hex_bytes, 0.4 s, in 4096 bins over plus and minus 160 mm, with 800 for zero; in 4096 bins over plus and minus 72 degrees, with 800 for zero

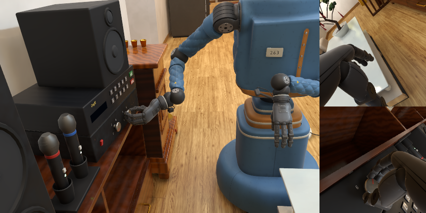R -183 554 1056, -96 0 28, -26 34 -90, 32, tips 17 23 123, 26 71 125, 6 73 124, -14 66 121. L 418 646 934, 0 100 0, 16 0 99, 96, tips 17 13 122, 29 -106 123, 6 -107 125, -18 -107 121. Camera 1226, -4 45 89, 100 10 0

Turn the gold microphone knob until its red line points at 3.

7F780880480A800AC6D7D8098AF7D07F27967DD8007B17ED8067DC800800800800800800800000800800800800800800800800800800800800
